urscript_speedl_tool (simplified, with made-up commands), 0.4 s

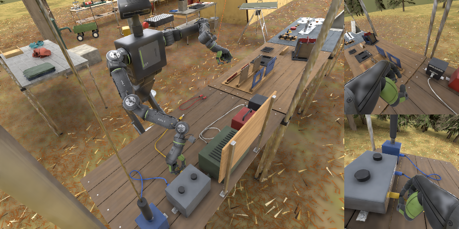R -50 793 480, 24 90 -36, -83 1 -55, 0, tips 17 36 107, 19 53 108, 7 45 63, -10 43 56, -22 42 51. L 296 559 1121, 12 88 -45, -96 0 -27, 10, tips 17 -29 106, 17 -65 108, 6 -44 74, -10 -40 66, -22 -40 59. Base. Camera 827, -7 65 76, 99 11 0

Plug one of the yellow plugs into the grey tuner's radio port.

right: speedl(in_tool([0.000, 0.000, 0.000, 0.00, 0.00, 0.00]), a=5)
right: rq_move(228)
right: set_thumb([-0.002, -0.025, 0.003])
right: set_index([-0.007, 0.037, 0.004])
right: set_middle([-0.002, -0.004, 0.022])
right: set_ring([0.000, -0.002, 0.012])
right: set_little([0.003, -0.002, 0.013])
left: speedl(in_tool([-0.001, 0.000, -0.001, 0.00, 0.00, 0.00]), a=5)
left: rq_move(227)
left: set_thumb([0.000, 0.000, 0.000])
left: set_index([0.000, 0.000, 0.000])
left: set_middle([0.000, 0.000, 0.000])
left: set_ring([0.000, 0.000, 0.000])
left: set_little([0.000, 0.000, 0.000])
set_base([0.000, 0.000, 0.000])
